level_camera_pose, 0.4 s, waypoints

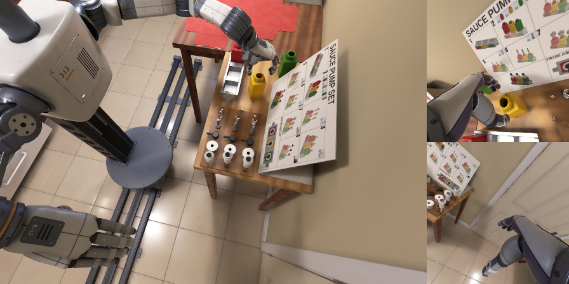R -229 433 14, 0 100 0, 97 0 -23, 96, tips 15 -12 123, 21 106 124, 4 106 125, -13 107 122, -28 104 102. L 156 634 561, 0 100 0, -99 0 -11, 65, tips 15 -7 124, 24 -87 125, 7 -87 125, -10 -40 66, -21 -39 60. Base. Camera 1626, -3 92 40, 100 3 0
R443608253500600500597500477096t500500500i500500500m500500500r500500500l500500500 L539658390500600500401500489065t500500500i500500500m500500500r500500500l500500500 B500500500

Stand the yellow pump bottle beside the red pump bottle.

L539672390500600500401500489065t500501500
